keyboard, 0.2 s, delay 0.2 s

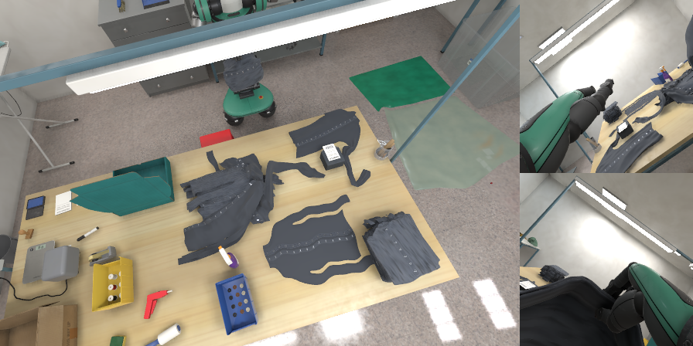R -204 1022 1293, 36 61 -70, 29 -79 -54, 7, tips 15 26 124, 21 48 125, 4 48 123, -12 47 122, -27 49 109. L 99 1098 1423, 6 70 -71, -7 71 70, 0, tips 64 -95 79, 23 -80 105, 5 -84 111, -13 -79 106, -32 -68 91. Base. Camera 1450, -7 90 44, 100 8 0

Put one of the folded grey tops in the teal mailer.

R> x7 B 1 -25 0.0
